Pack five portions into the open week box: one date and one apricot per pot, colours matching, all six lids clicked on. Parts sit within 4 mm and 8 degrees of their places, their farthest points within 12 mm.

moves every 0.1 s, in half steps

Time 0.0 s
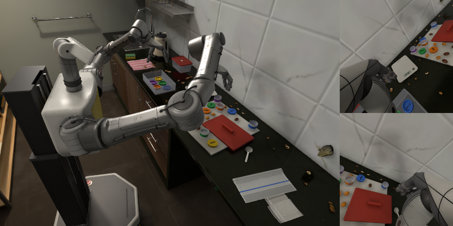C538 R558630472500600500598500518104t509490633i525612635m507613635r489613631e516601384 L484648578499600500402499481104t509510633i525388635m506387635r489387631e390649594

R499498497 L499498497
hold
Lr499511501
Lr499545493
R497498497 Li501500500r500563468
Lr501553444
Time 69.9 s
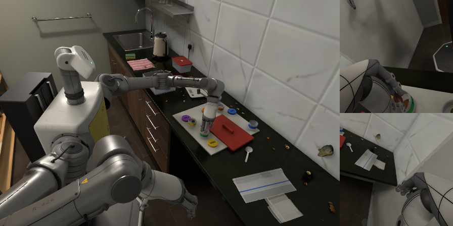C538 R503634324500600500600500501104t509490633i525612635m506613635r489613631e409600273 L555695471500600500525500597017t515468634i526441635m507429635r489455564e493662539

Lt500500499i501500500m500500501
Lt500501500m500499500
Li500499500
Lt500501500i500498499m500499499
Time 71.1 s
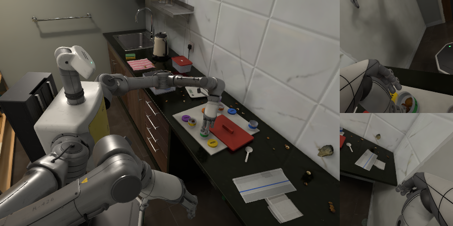C538 R503634324500600500600500501104t509490633i525612635m506613635r489613631e409600273 L556692469500600500520500598035t514475634i525424635m507422635r489457570e494662539

L526476462498474499500t498510500i500489500m500489500
L533490454498468499500t498511500i500489500m500489500
L536500451496464499500t498509500i500491500m500492500
L530512457496470499500i500495500m500496500
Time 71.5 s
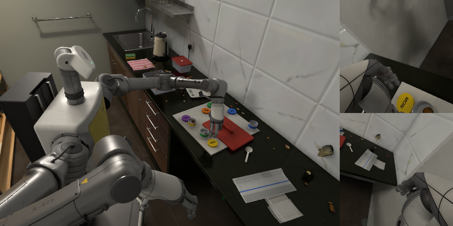C538 R503634324500600500600500501104t509490633i525612635m506613635r489613631e409600273 L563691459500600498498502600060t512487634i526411635m507409635r489457571e497662535

L522522471498478499500m500499500
L511524485499488497500m500501500
L504514495499494497500
hold
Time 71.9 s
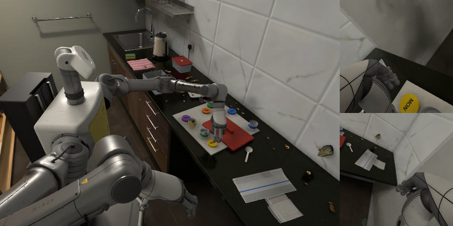C538 R503634324500600500600500501104t509490633i525612635m506613635r489613631e409600273 L566694456500600498490502599062t512488634i526410635m507410635r489457571e498664533

hold
hold
L499520504e497504501
L499542504
L497554503
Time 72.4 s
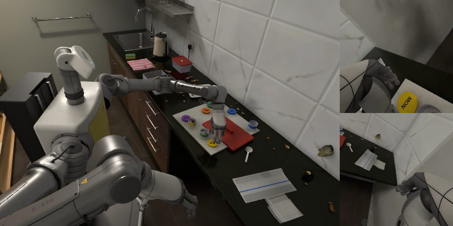C538 R503634324500600500600500501104t509490633i525612635m506613635r489613631e409600273 L566698457501600498490502599062t512488634i526410635m507410635r489457571e497666533

L497550501
L497536501
L497522501t500498500i500502500m500502500
L497512501t501495500i500505500m500505500
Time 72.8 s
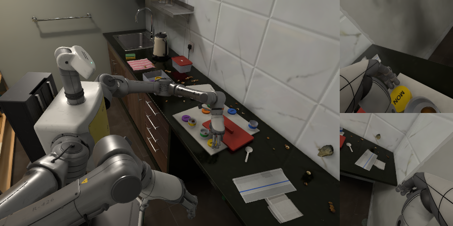C538 R503634324500600500600500501104t509490633i525612635m506613635r489613631e409600273 L566707457501600498490502599061t512488634i526411635m507410635r489457571e496670533

L497506501i500505500m500505500
Li500505500m500505500
Lt501496500i500505500m500505500
Lt501495500i500505500m500505500
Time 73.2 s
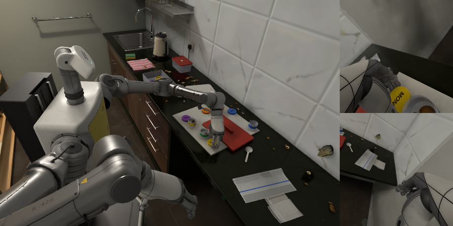C538 R503634324500600500600500501104t509490633i525612635m506613635r489613631e409600273 L566707457501600498490502599053t513486634i526417635m507417635r489457571e496670533

Lt500499500i500501500m500501500
Lt500494500m500501500
Lt501490499i499502500m500503499r500499497
Lt501487498i499505499m500505498r500500497
Lt501487498r500500497
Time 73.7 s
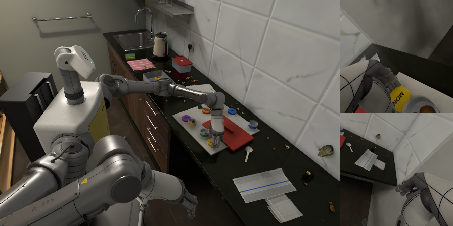C538 R503634324500600500600500501104t509490633i525612635m506613635r489613631e409600273 L566707457501600498490502599051t513485634i525418635m507418635r489456569e496670532

Lt501487499i500506499m500506499r500500497
Lt501487499r500500497
Lt501487499r500500497
Lt501487499r500499497
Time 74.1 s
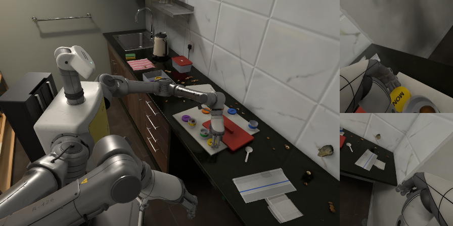C538 R503634324500600500600500501104t509490633i525612635m506613635r489613631e409600273 L566707457501600498490502599050t513485634i526419635m507419635r489456565e496670532

L498498499t501487499r500499497
L498478499499498502500t501487499r500499497
L498452499501492503500t501487499
L497422501505482504500t500487499r500499498
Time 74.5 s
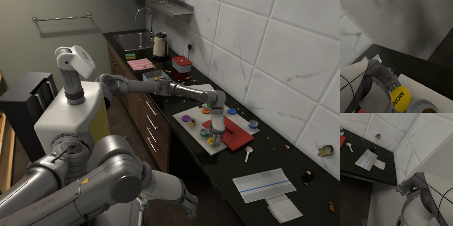C538 R503634324500600500600500501104t509490633i525612635m506613635r489613631e409600273 L566703456500600499488501599050t513485634i526419635m507418635r489455562e496668533

L494408506508474507500t500487499
L480416531510470507500t500487498r500498499
L461438557511470505500t500487498
L448466578511470505500t500487498
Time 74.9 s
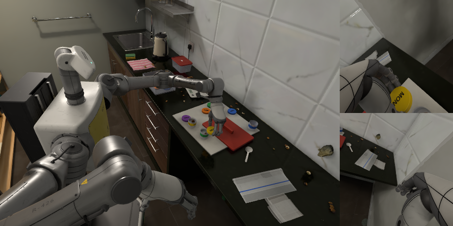C538 R503634324500600500600500501104t509490633i525612635m506613635r489613631e409600273 L562687462495600505468494595050t513485634i526419635m507418635r489453560e495659539

L444486585509470505500t500487499
L442498587511470505500t500487499
L442502585513470506500t500487499
L445506583513470504500t500487498
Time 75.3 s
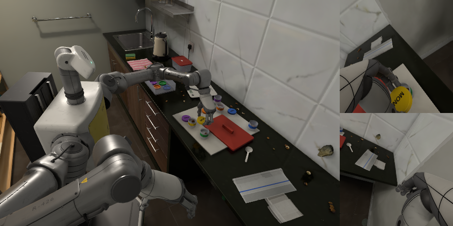C538 R503634324500600500600500501104t509490633i525612635m506613635r489613631e409600273 L550686480491599511449486585050t513485634i526419635m507418635r489453560e481654553

L447514578511472504500t500487498
L461526557510480503500t500487498
L477532533506488502500t500487498
L491524514t500487499
